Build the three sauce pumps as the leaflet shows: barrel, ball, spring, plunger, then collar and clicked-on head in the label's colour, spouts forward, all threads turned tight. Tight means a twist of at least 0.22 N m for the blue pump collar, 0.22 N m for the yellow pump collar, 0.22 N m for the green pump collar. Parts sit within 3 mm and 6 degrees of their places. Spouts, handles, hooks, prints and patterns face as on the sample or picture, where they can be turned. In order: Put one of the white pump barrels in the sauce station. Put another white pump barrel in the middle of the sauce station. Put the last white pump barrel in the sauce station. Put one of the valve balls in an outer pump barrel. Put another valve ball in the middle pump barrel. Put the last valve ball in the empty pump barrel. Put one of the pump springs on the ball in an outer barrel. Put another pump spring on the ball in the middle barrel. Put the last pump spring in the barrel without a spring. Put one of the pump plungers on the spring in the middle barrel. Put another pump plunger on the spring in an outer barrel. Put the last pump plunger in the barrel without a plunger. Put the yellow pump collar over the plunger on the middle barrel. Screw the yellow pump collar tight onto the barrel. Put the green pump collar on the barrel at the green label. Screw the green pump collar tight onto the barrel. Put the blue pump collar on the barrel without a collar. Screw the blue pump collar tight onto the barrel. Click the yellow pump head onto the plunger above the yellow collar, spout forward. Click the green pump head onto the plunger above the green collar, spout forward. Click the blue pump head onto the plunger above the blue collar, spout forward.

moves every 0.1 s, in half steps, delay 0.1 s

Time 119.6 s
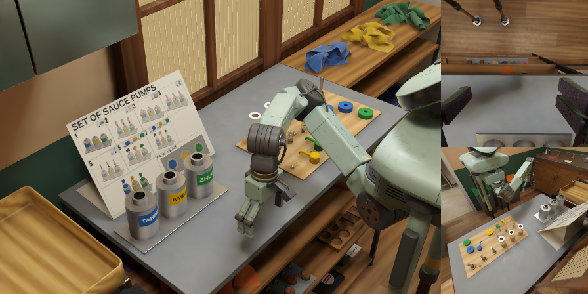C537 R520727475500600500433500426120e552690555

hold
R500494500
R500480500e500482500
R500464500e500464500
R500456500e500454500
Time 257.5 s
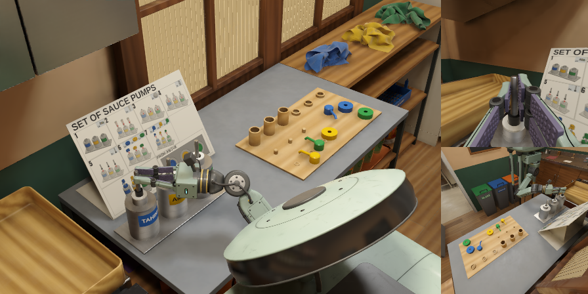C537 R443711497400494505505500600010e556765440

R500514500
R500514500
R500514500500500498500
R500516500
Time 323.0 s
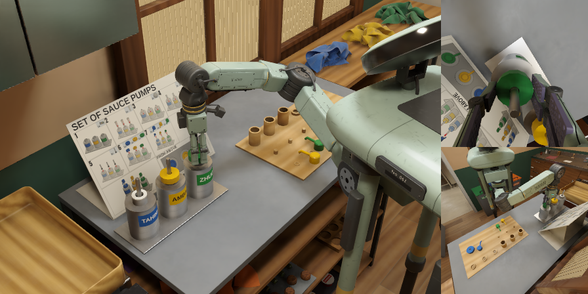C537 R476722538500600500523500403052e550690581

R500502500500600500500
R500502500500616500500e519458491
R502502500502618498500
R502502500500618498500
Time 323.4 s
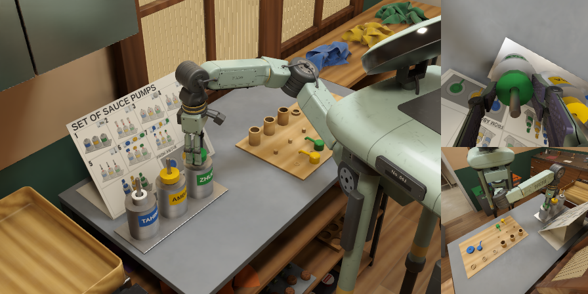C537 R476722538500600500455500411052e554683580

R502502500500618500500
R502502498502616500500e504484494
R502502498500618498500e498498498
R500500498500618500500e496506502
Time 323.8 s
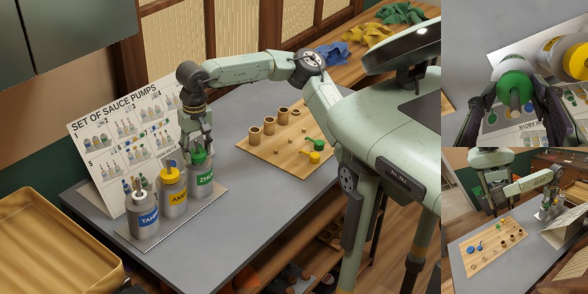C537 R477722538500600501403500475052e555678579

R500500498500620500500e500498500
R500500498500618500500e498500500
R500500498500616500500e498504500
R500500498500618500500e498502500
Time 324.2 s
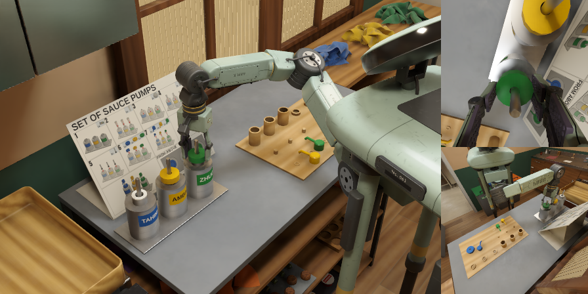C537 R477722538500600500418500557052e555679579

R500500496500618500500e498500500
R498500496500620500500e500496498
R498500498500620500500e498500498
R498500498500618500500e500496498
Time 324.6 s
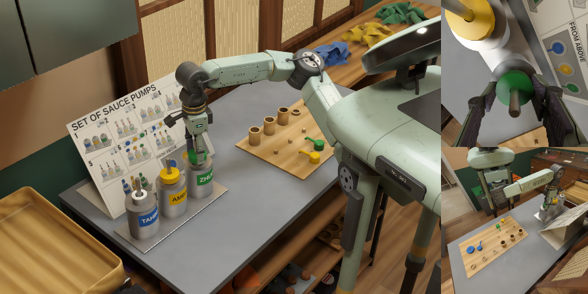C537 R477722538500600500489500599052e555678579

R498500498500620500500e496504502
R498500498500618500500e500496498
R498500498500618500500e498502500
R498500498500618500500e498500498
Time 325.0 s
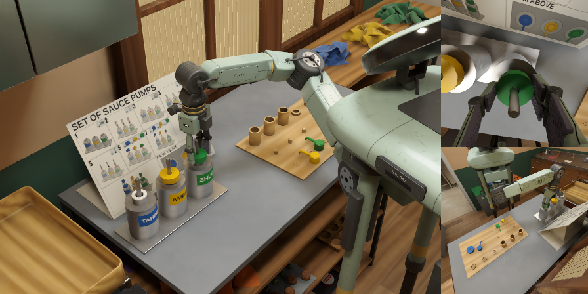C537 R477722538500600500568500574052e555678578

R498500500500618500500e496506502
R498500500502620500500e498496498
R498500500502618500500e498500500
R498502500500618500500
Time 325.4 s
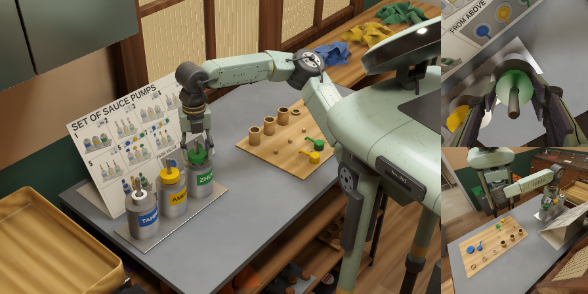C537 R477722538500600500600500497052e555678579

R498502500500602500500e507480492
R498500500500558500500
hold
hold
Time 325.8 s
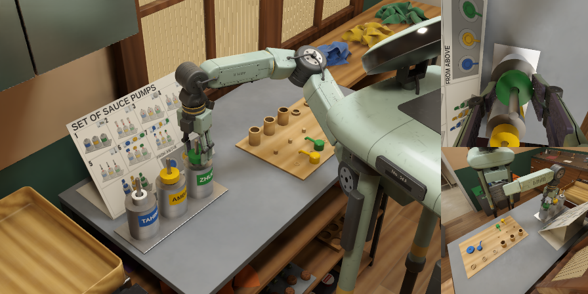C537 R477722538500600500582500443052e556675578

R498500500500500500510
R498500500500500500508
hold
hold
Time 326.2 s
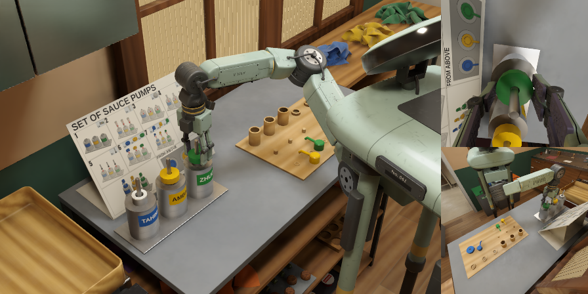C537 R476722538500600500582500443060e556675577

R502500502500496500500
R500500500500460500500
R500500500500416500500
R500502500500392500500
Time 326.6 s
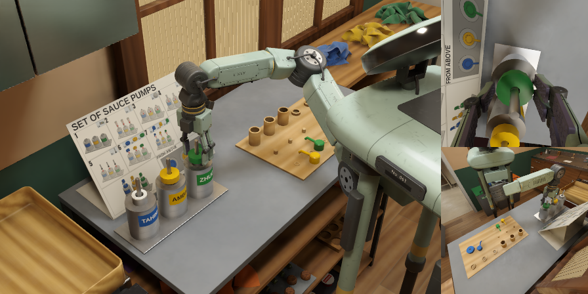C537 R476722538500600500591500459061e555678578

R500502498500384500500
R500500498500384500500e481544511
R500500498500382500500
R500500500500384500500e494512502
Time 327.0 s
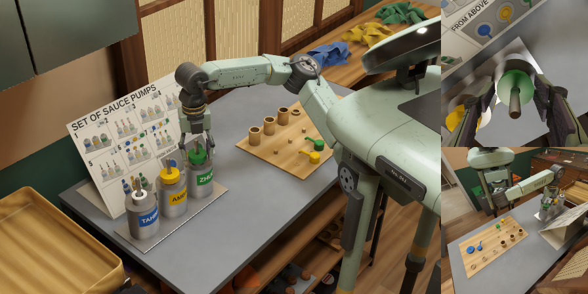C537 R476722538500600500591500541061e552687581

R500500500500384500500
R502498500500384500500e500500500
R500500500500384498500e500498500
R500500500500384500500e498502500
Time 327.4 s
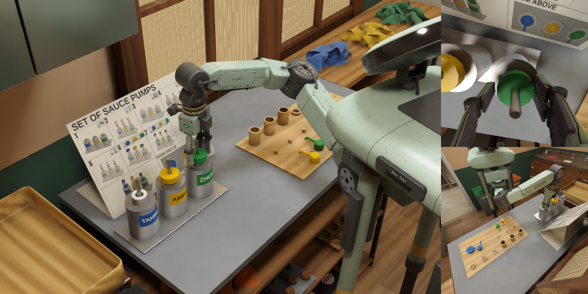C537 R476722538500600500530500595061e552687581

R500500498498384500500e502500500
R502502500500382500500e502500500
R502500500500386500500e504494500
R500500500500382500500
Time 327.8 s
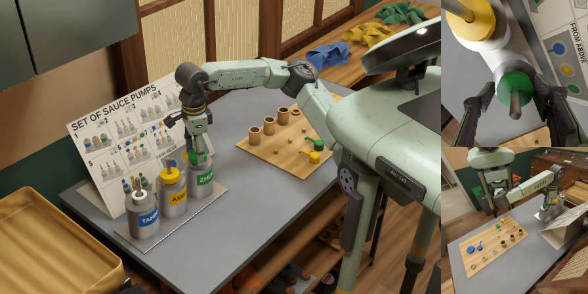C537 R477722538500600500449500586061e552687581

R500500502500384500500e502496500
R500502500500384500500
R502498500500384500500e502494498
R500500500500384500500e500498498
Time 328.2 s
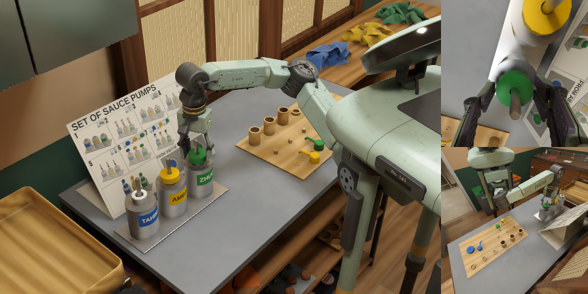C537 R477722538500600500402500518061e552688581

R500500502500384500500e504492498
R500500502500382500500e498500500
R500500502500382500500e498502500
R498500500500380500500e500500500
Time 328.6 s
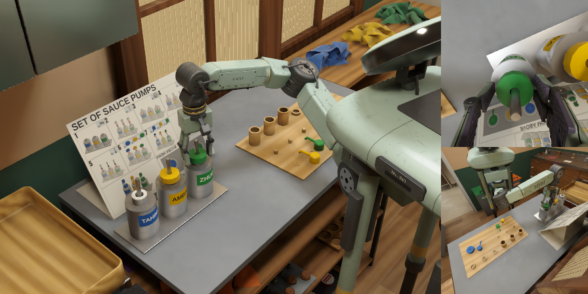C537 R477722538500600500420500440061e552687581

R498500500500380498500
R500500500500382498500e498496498
R500502500500386500500
R500500502500420500500
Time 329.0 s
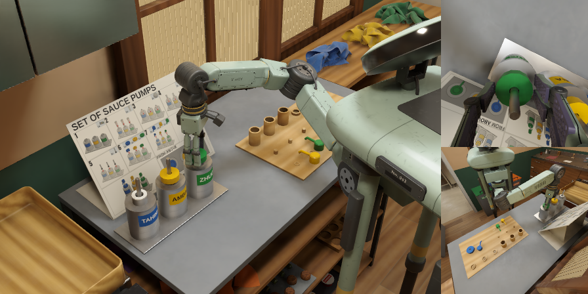C537 R476723538501600500493500400061e551688581

R498500500500464500500
hold
hold
R502500500500500500489
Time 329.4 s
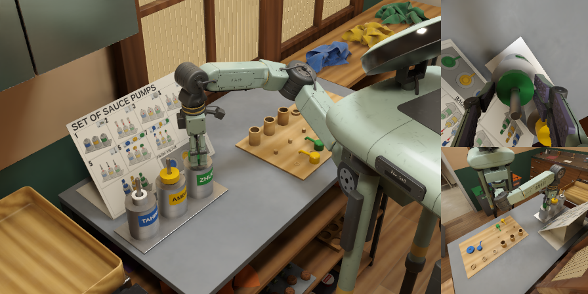C537 R476722538500600500519500402061e551689581

hold
R500500500
hold
hold
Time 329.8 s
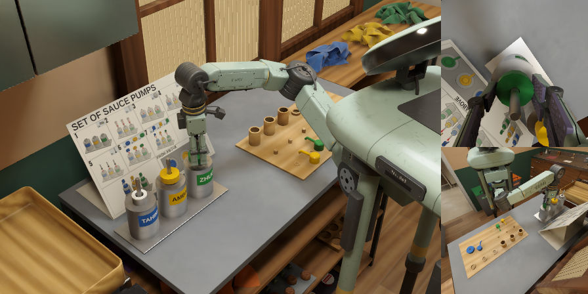C537 R476722538501600500519500402053e551689581

hold
R500500500500504500500
R500500500500540500500e508482497
R500500500500584500500
R500500500500610500500
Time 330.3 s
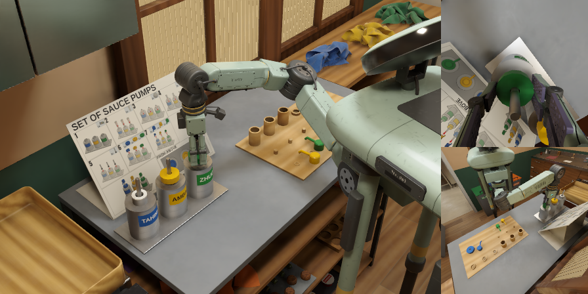C537 R477723538501600500499500400053e552686581

R500500500500614500500
R500500498500616500500
R500500498502618500500e510476495
R500500498502616500500e506484496
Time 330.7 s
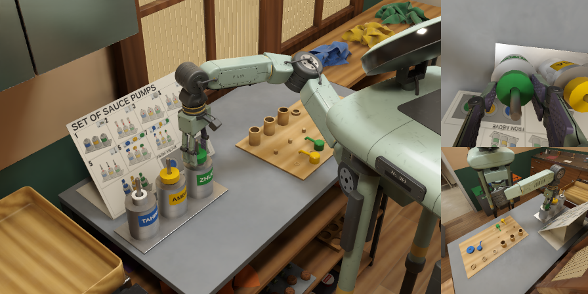C537 R477723538501600500426500433053e555679579

R500500498500618500500e502498500
R500500498500616500500e502496498
R500500498500616500500e496500498
R500500498500618500500e500496498
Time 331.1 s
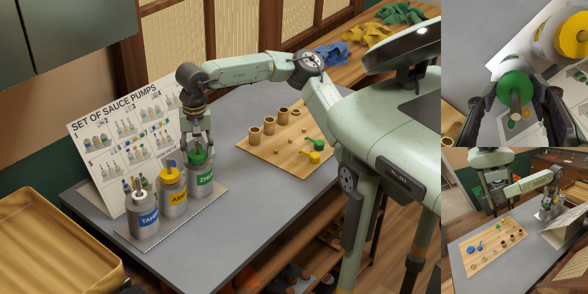C537 R477723538500600500401500511053e556678579

R500500498500618500500e496506502
R500500498502618500500e500498498
R498500498500618500500e496502500
R498500498500618500500e498500500
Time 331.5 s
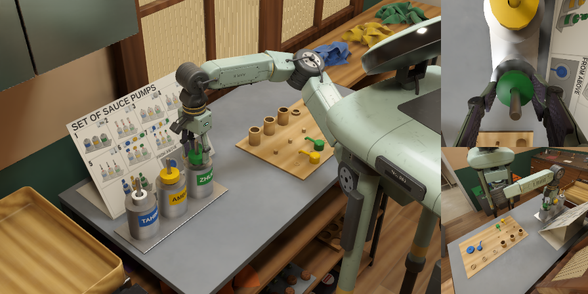C537 R477723538500600500442500582053e555679579

R498500498500618500500e496506502
R498500498500618500500e500498498
R498500498502618500500e496500498
R498500498502618500500e500496498
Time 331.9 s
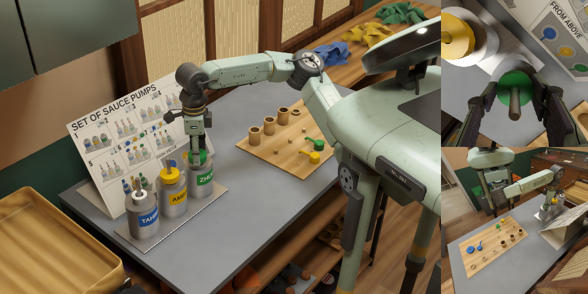C537 R477723538500600500524500597053e555679579

R498500498502616500500e498500500
R498500500502616500500e500494496
R498500500500618500500e498498498
R498500500500618500500e496504500
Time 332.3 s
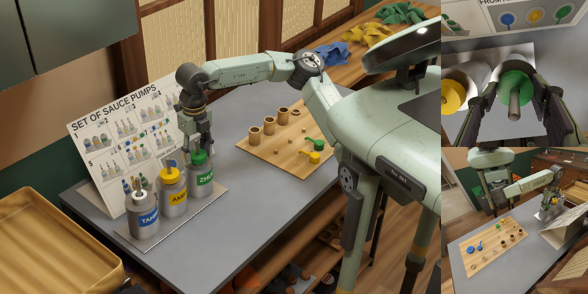C537 R476723538500600500588500547053e555679579

R498500500500618500500e496502500
R498500500500618500500
R498500500500614500500e502486494
R498500500500580500500e496504500
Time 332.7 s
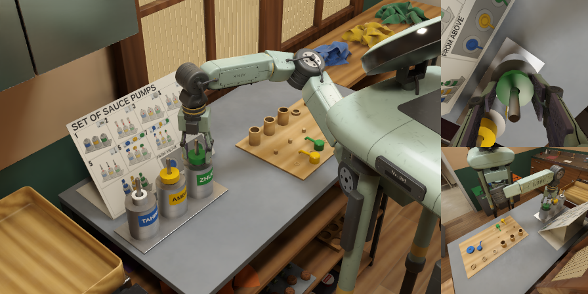C537 R476723538500600500594500465053e556677578

R498500500500536500500
hold
hold
R498500500500498500510
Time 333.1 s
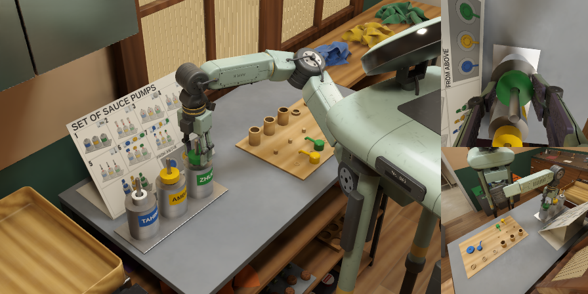C537 R476723538500600500582500442053e556678578

R498500500500498500508
hold
hold
R502500500500496500500
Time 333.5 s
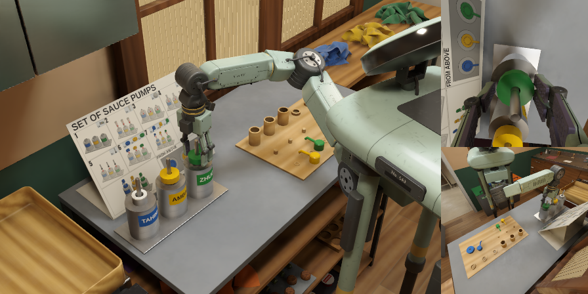C537 R476723538500600500582500443061e555678578

R500500500500462500500
R500500498500416500500
R500500498500388500500e481542513
R500500498500380498500
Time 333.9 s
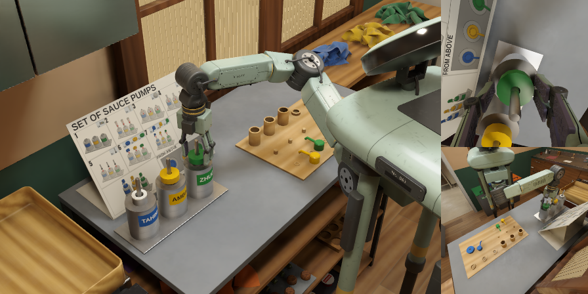C537 R476723538500600500597500478061e554683580

R500500500500380500500
R500500500500382500500e496512502
R502500500500380500500
R500500500500380500500e500498500
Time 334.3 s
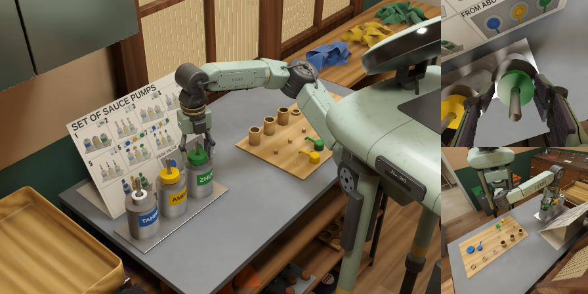C537 R476723538500600500580500560061e551688581

R500502500500382500500e500498500
R500500500500380500500e504490498
R502500498500380500500e500500500
R502498500500380500500e498502500
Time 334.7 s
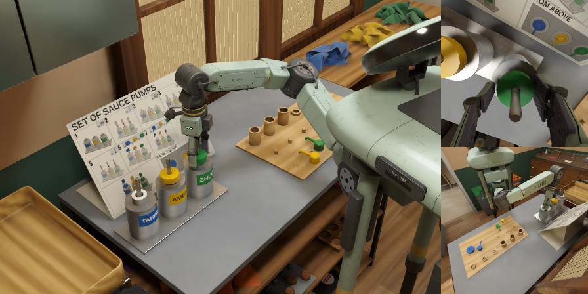C537 R476723538500600500506500600061e552687581

R502500500500380500500e500502500
R500500502500380500500e502498500
R500500500500382500500e502496500
R500500500500380500500
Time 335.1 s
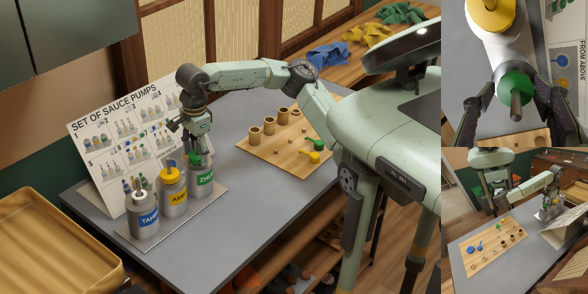C537 R477723538500600500428500569061e552687581

R500500502500380498500e500496498
R500500502500380498500
R500500500500380500500e502494498
R500502500498386500500e498502500
